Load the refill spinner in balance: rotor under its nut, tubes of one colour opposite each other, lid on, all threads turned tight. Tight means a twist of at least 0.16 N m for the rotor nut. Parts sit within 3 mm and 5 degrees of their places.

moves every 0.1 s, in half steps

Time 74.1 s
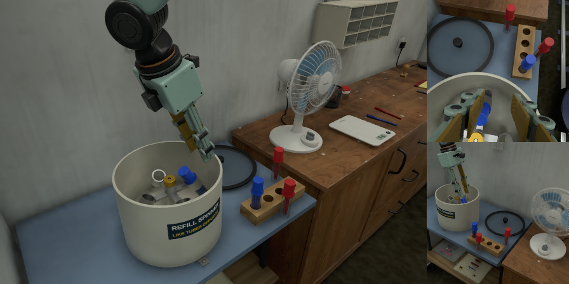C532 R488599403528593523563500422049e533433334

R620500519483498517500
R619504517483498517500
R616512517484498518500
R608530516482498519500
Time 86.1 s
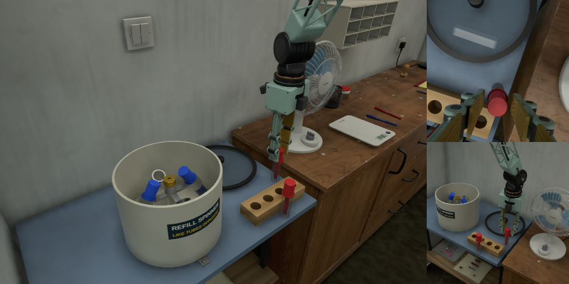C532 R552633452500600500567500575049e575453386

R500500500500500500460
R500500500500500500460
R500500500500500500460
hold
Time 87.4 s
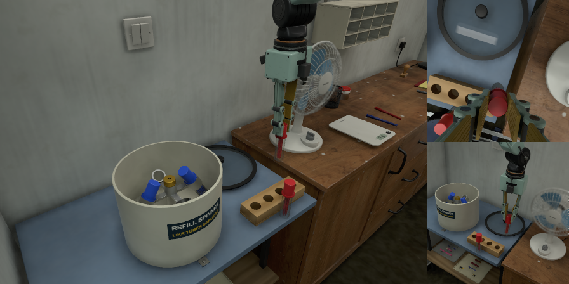C532 R551606451503600496568501573029e577441376

R465380482486504489500
R448386470484506490500
R429402460484506487500
R413422452483506488500
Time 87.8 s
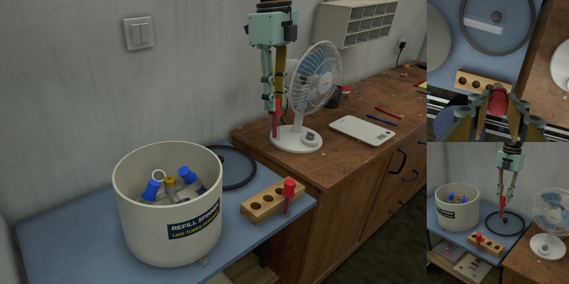C532 R542586446509599488571502570029e572435366

R398444444483506488500
R391462439484506490500
R387480437487504490500
R383492435488504492500
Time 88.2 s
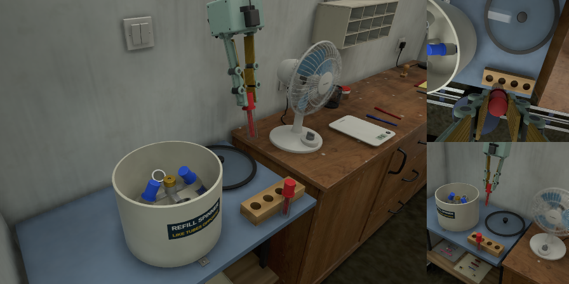C532 R517576432518596479574501567029e558437362

R383500435487504493500
R383502435488506494500
R383504435488506494500
R382506433488506494500
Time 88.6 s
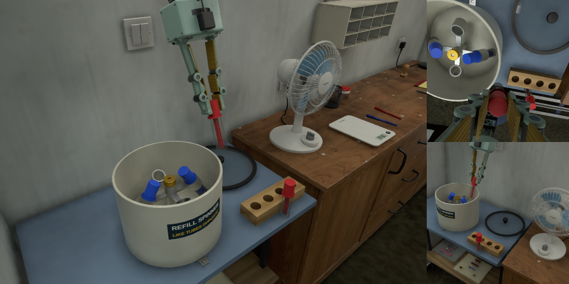C532 R493576418523593472577501564029e542444360

R382510433488506494500
R385518434488506492500
R394534439488506492500
R409556448487506493500
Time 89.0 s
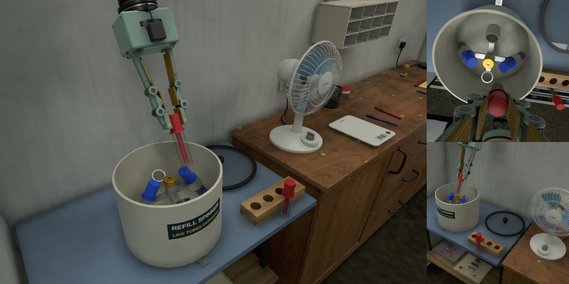C532 R470581405529589465579499562029e525456358

R450578461488504494500
R489588473
R511572481496504501500
R511548486
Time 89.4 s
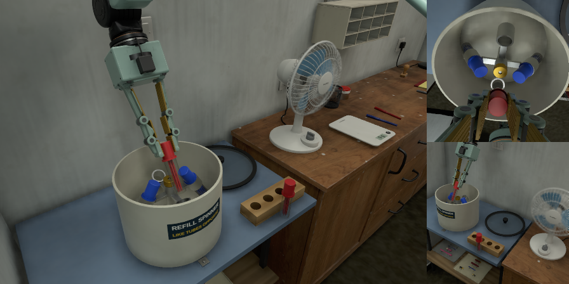C532 R468596399531586459580500560029e517467361

R507522492
hold
hold
R502508499
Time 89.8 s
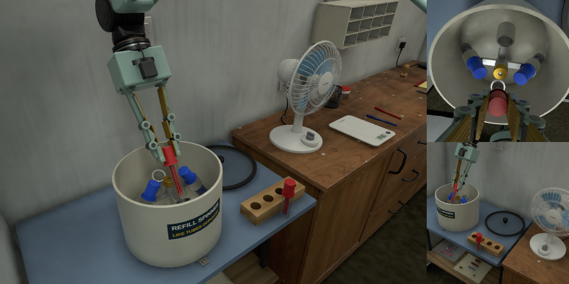C532 R468598399530587460580500560029e517466361

R505516496
R507522492
R507524489
R511532486
